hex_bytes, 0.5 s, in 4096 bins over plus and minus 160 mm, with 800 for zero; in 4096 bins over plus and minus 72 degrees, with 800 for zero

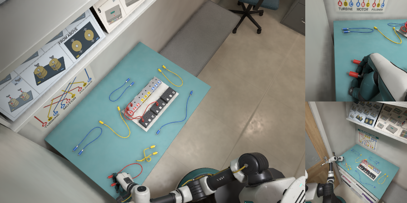R -139 1275 73, -49 85 -19, -36 0 93, 8, tips 18 30 106, 18 63 108, 6 43 74, -10 40 66, -21 39 60. Base. Camera 1272, 5 91 41, 100 -5 0

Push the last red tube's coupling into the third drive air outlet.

7F77F9806800800800FFA7FF82880180B7B1802800800800800800800800800800800800800
